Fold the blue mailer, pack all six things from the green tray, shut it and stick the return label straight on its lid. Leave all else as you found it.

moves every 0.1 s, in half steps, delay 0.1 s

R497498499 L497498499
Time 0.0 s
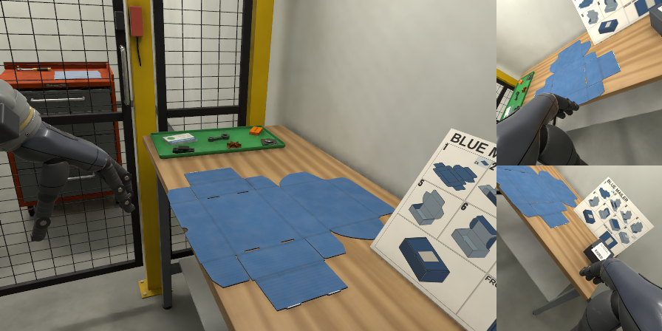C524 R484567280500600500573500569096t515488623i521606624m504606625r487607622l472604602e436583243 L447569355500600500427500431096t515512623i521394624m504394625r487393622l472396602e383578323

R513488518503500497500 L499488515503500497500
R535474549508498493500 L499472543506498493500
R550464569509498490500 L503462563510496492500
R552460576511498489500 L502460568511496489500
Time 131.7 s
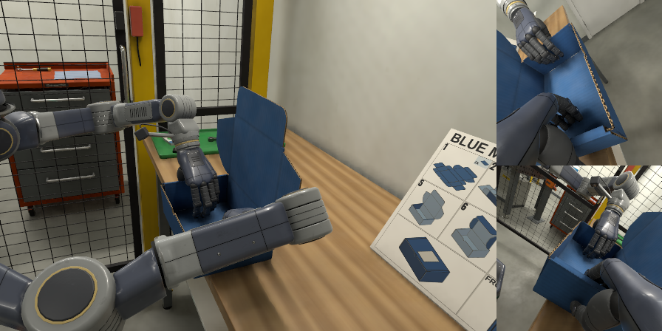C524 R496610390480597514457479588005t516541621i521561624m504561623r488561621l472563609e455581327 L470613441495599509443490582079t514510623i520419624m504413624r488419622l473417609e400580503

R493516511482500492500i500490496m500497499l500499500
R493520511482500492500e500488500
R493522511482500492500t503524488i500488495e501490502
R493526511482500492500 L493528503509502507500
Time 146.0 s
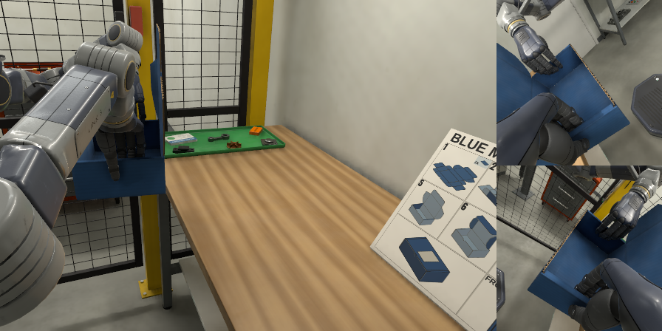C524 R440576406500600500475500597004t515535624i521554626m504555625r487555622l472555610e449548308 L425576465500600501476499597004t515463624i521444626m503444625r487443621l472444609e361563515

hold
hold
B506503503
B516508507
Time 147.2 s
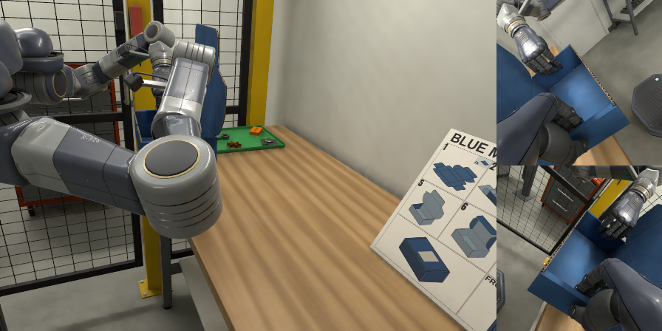C524 R465576441500600500466500594004t515535624i521554626m504555625r487555622l472555610e484548344 L444576498500600500466500594004t515463624i521444626m503443625r487443621l472444609e375563541

B540520518
B531515514
B520510509
Li499513495r500501500l502502499 B509505504
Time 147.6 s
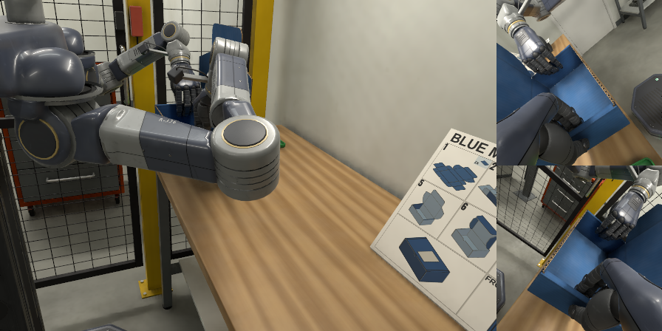C524 R476576461500600500460500592004t515535624i521554626m504555625r487555622l472555610e501548365 L452576516500600500461500592004t515463624i521444626m503443625r487443621l472444609e381563555

hold
hold
hold
hold
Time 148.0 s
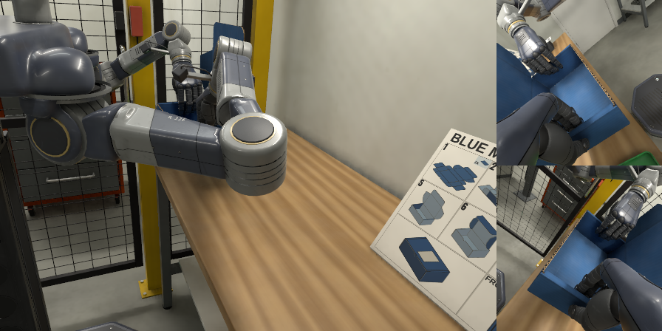C524 R477575462500600500460500592004t515535624i521554626m504555625r487555622l472555610e503548367 L452575518500600500460500592004t515463624i521444626m503443625r487443621l473444609e381563557

Lm501506498r501502499l501501500
hold
hold
hold
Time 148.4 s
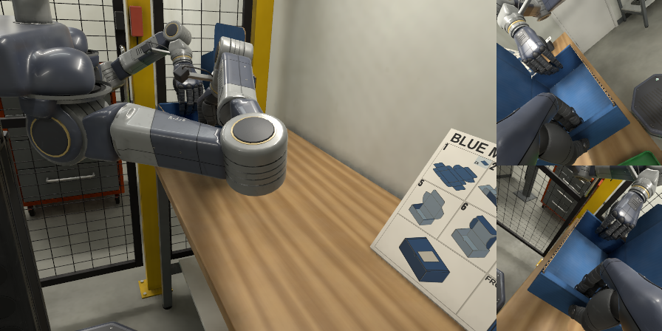C524 R478576463500600500460500592004t515535624i521554626m504555625r487555622l472555610e503548367 L453576518500600500460500592004t515463624i521444626m504443625r488443621l473444609e382563557

hold
R499536498500500500500 L499534496
R499572496 L499570496
R498584494e492546484 L500584496e481552484
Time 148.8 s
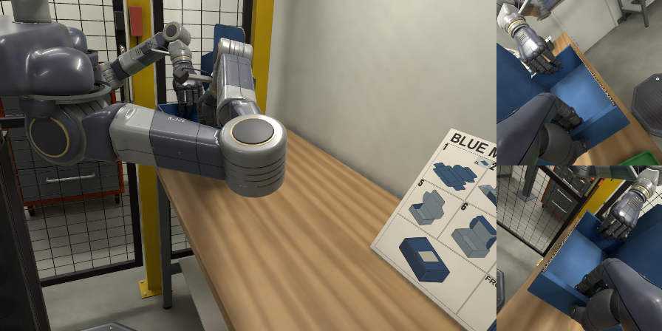C524 R477579463500600500460500591004t515535624i521554626m504555625r487555622l472555610e503550367 L453579518500600501460499592004t515463624i521444626m504444625r488443621l473444609e381565557

R500580494e492540484 L500582496m500505498r500501500l500502499e480548482
R498572494e491538488 L498572494e485542482
R499562496e492534490 L497562497e487536483
R499548498 L497548499e491526486
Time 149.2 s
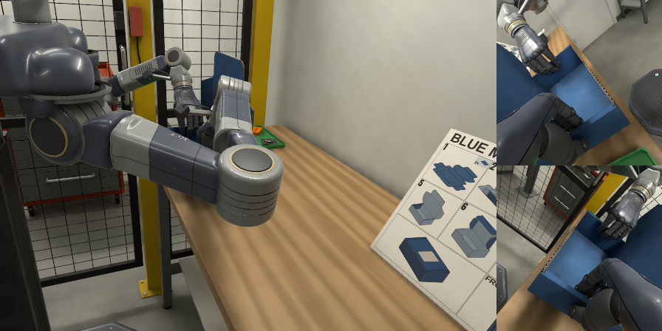C524 R477597462500600500459500591004t515535624i521554626m504555625r487555622l472555610e501560364 L453597517500600500460500592004t515464624i521444626m504444625r488443621l472444609e377576553

R499536498t501516494i499490496m500496498 L499534498t501485495i499509496m501504498l500501500e492520490
R499518498t500506498i500497499m500499499r500499500l500499500 L499518498t500495499i500503499m500501500
R499506496t500499500i500501500m500501500r500501500l500501500 Lt500501500i500499500m500499500r500499500l500499500
Rt500498500i500502500m500502500r500503500l500502500 Lt500502500i500498500m500498500r500497500l500498500
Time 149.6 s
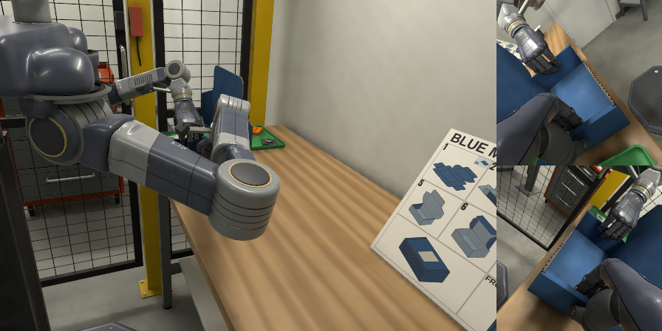C524 R477605462500600500459500591005t515534624i521554626m503555625r487555622l472554610e500564363 L453605517500600500460500592005t515464624i521444625m504444625r488443621l472444609e375580551

Rt500497500i500503500m500503500r500504500l500503500 Lt500503500i500497500m500496500r500496500l500498500
R499500498t500496500i500504500m500504500r500505500l500504500 Lt500504500i500496500m500495500r500495500l500495500
Rt500489500i500514500m500513500r500511500l500514500 Lt500511500i500486500m500488500r500491500l499487500
Rt500483500i500522499m500515500r500515500l499519500 Lt501517500i500482500m500484500r500485500l500481500
